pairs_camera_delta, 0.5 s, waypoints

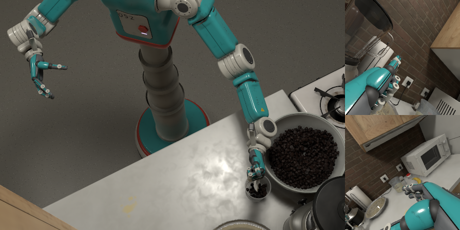R -286 -84 1090, 92 39 -10, -40 89 -23, 63, tips 10 -8 81, 14 69 82, 3 70 83, -8 70 80, -19 69 68. L 164 152 1056, -81 49 -31, -57 -59 57, 0, tips 41 -64 52, 15 -29 38, 4 -30 37, -8 -28 31, -19 -29 31. Camera 2162, -9 -40 -91

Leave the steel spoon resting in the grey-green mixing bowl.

R: position x=+0 y=+0 z=+0 rotation rx=-0.1 ry=+0.1 rz=+0.0 | L: position x=-22 y=-28 z=-29 rotation rx=-1.8 ry=+11.4 rz=-4.9 thumb thumb_x=+1 thumb_y=+1 thumb_z=+1 index index_x=+0 index_y=-1 index_z=-2 middle middle_x=+0 middle_y=-1 middle_z=-2 ring ring_x=+0 ring_y=-1 ring_z=+0 little little_x=+0 little_y=+0 little_z=+0
